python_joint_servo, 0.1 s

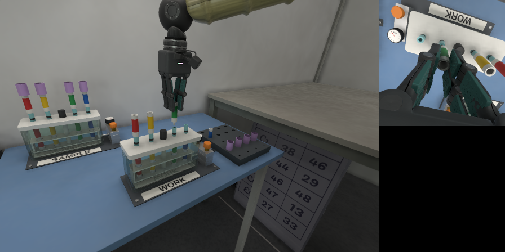R joints 145 19 46 95 -38 -74 46, 710 -32 1094, 0 1 -100, -2 100 1, 16. Torso joints 484. Camera 272 218 1244, 74 -53 -40, -56 -83 6
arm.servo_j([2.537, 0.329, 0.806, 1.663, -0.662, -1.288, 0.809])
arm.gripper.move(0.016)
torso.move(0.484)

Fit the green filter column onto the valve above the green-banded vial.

arm.servo_j([2.535, 0.329, 0.804, 1.665, -0.663, -1.285, 0.810])
arm.gripper.move(0.000)
